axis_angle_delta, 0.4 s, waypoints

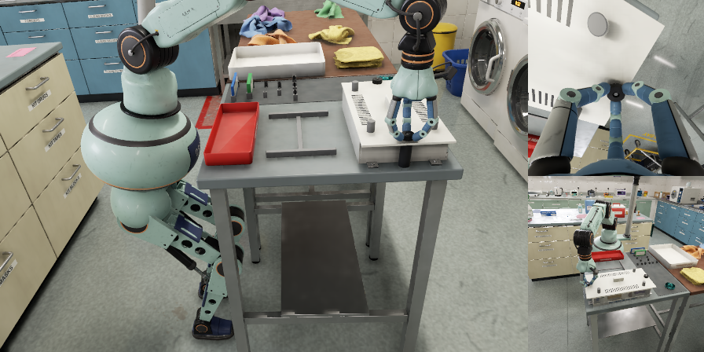R 565 -304 77, 0 1 -100, -15 -99 -1, 21, tips 0 -18 146, 15 10 146, -17 9 146. Base. Camera 276 -1119 513, -3 84 -54, 100 -1 -7

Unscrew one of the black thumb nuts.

position: 0.0 0.0 0.1; rotation: 0.00 0.00 1.00 55.0; gripper: 0.6; thumb: 0.0 1.0 -0.5; index: -1.1 -0.8 -0.7; middle: 1.4 -0.6 -0.7
base: 0.0 0.0 0.0
